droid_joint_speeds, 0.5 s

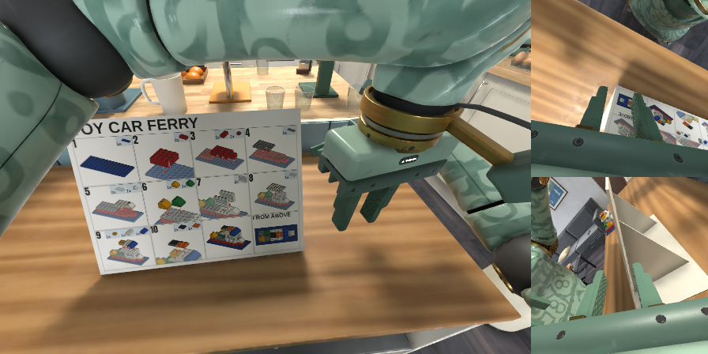R joints 80 18 -41 65 -95 114 104, 566 -34 196, -41 87 -27, 84 24 -49, 36. L joints 128 1 -84 95 151 -115 -19, 397 -69 220, 0 0 -100, -46 89 0, 32. Torso joints 196. Base. Head 10 42. Camera 215 14 435, 73 13 -67, 17 -98 0

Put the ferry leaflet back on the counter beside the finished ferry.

[-0.04, -0.05, 0.02, -0.02, 0.03, -0.05, 0.02, 0.68, 0.00, 0.00, 0.00, 0.00, 0.00, 0.00, 0.00, 0.70, 0.000, 0.000, 0.000, 0.000, 0.00, 0.00]
